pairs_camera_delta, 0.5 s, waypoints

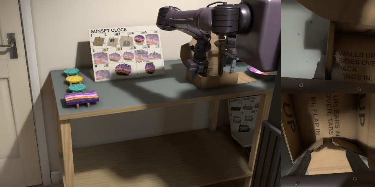R 495 -148 1869, -2 91 41, -34 -39 85, 74. L 290 -86 1826, -14 72 68, 93 -13 33, 9. Base. Camera 695, 2 -91 -41

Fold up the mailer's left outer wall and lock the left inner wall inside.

R: position x=+0 y=+9 z=+3 rotation rx=-0.3 ry=+0.1 rz=-0.2 grip=+1 | L: position x=-1 y=+12 z=+6 rotation rx=-0.2 ry=+0.1 rz=-0.2 grip=+21 | base forward=+0 left=+0 turn_left=-0.1
